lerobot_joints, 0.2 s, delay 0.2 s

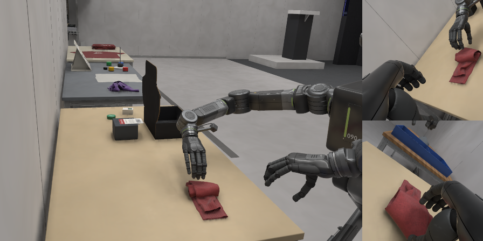R joints 69 63 -70 76 139 -59 -80, 534 -304 59, 14 36 -92, 33 86 39, 59, tips 15 10 124, 21 84 126, 4 84 125, -12 84 122, -28 86 109. L joints 61 35 -39 106 74 -63 -7, 528 52 186, 20 -34 -92, -47 79 -40, 60, tips 15 -9 124, 21 -85 126, 4 -84 125, -12 -85 121, -27 -86 110. Torso joints 233. Base. Camera 1162 541 594, -51 -80 -31, -85 52 5
{"right_j1.pos": 68.7, "right_j2.pos": 63.3, "right_j3.pos": -70.4, "right_j4.pos": 75.9, "right_j5.pos": 138.7, "right_j6.pos": -58.6, "right_j7.pos": -79.7, "right_grip.pos": 61, "right_thumb_x.pos": 14.9, "right_thumb_y.pos": 10.1, "right_thumb_z.pos": 124.5, "right_index_x.pos": 21.1, "right_index_y.pos": 83.7, "right_index_z.pos": 125.6, "right_middle_x.pos": 3.7, "right_middle_y.pos": 83.5, "right_middle_z.pos": 125.1, "right_ring_x.pos": -12.2, "right_ring_y.pos": 84.0, "right_ring_z.pos": 121.8, "right_little_x.pos": -27.6, "right_little_y.pos": 85.9, "right_little_z.pos": 109.1, "left_j1.pos": 61.0, "left_j2.pos": 34.5, "left_j3.pos": -38.9, "left_j4.pos": 105.6, "left_j5.pos": 74.5, "left_j6.pos": -63.3, "left_j7.pos": -7.4, "left_grip.pos": 63, "left_thumb_x.pos": 14.9, "left_thumb_y.pos": -9.1, "left_thumb_z.pos": 124.4, "left_index_x.pos": 21.1, "left_index_y.pos": -84.5, "left_index_z.pos": 125.6, "left_middle_x.pos": 4.1, "left_middle_y.pos": -84.1, "left_middle_z.pos": 125.3, "left_ring_x.pos": -12.2, "left_ring_y.pos": -84.5, "left_ring_z.pos": 121.4, "left_little_x.pos": -27.3, "left_little_y.pos": -86.4, "left_little_z.pos": 109.6, "t1.pos": 233.4, "forward.pos": 0.0, "left.pos": 0.0, "turn_left.pos": 0.0}

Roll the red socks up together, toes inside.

{"right_j1.pos": 66.3, "right_j2.pos": 63.2, "right_j3.pos": -69.2, "right_j4.pos": 74.4, "right_j5.pos": 141.5, "right_j6.pos": -58.7, "right_j7.pos": -82.8, "right_grip.pos": 61, "right_thumb_x.pos": 14.9, "right_thumb_y.pos": 9.5, "right_thumb_z.pos": 124.7, "right_index_x.pos": 21.0, "right_index_y.pos": 83.9, "right_index_z.pos": 125.6, "right_middle_x.pos": 3.6, "right_middle_y.pos": 83.8, "right_middle_z.pos": 125.4, "right_ring_x.pos": -12.2, "right_ring_y.pos": 84.2, "right_ring_z.pos": 121.8, "right_little_x.pos": -27.6, "right_little_y.pos": 86.0, "right_little_z.pos": 109.1, "left_j1.pos": 61.0, "left_j2.pos": 34.5, "left_j3.pos": -38.9, "left_j4.pos": 105.6, "left_j5.pos": 74.4, "left_j6.pos": -63.3, "left_j7.pos": -7.3, "left_grip.pos": 63, "left_thumb_x.pos": 15.1, "left_thumb_y.pos": -8.6, "left_thumb_z.pos": 124.4, "left_index_x.pos": 21.2, "left_index_y.pos": -84.6, "left_index_z.pos": 125.8, "left_middle_x.pos": 4.0, "left_middle_y.pos": -84.2, "left_middle_z.pos": 125.2, "left_ring_x.pos": -12.2, "left_ring_y.pos": -84.6, "left_ring_z.pos": 121.4, "left_little_x.pos": -27.2, "left_little_y.pos": -86.4, "left_little_z.pos": 109.6, "t1.pos": 233.5, "forward.pos": 0.0, "left.pos": 0.0, "turn_left.pos": 0.0}
